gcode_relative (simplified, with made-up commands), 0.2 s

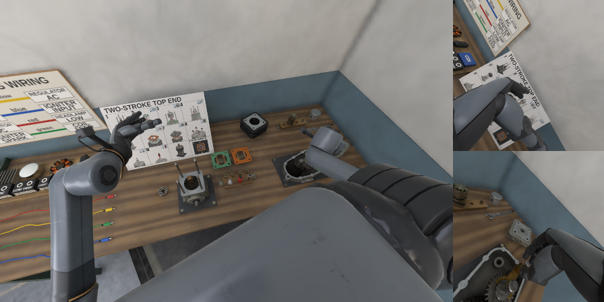R 257 -586 116, -5 -6 -100, 2 -100 6, 15, tips 17 31 124, 25 63 125, 6 63 124, -13 40 66. L 549 -1 357, 37 -92 -10, -83 -38 40, 96, tips 17 13 122, 29 -106 123, 6 -107 125, -18 -107 121. Base. Camera 112 -34 738, 48 -27 -83, -48 -88 0

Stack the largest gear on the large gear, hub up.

T1 G91 G1 X0.0 Y0.2 Z15.5 A0.0 B0.0 C0.0 S15.5
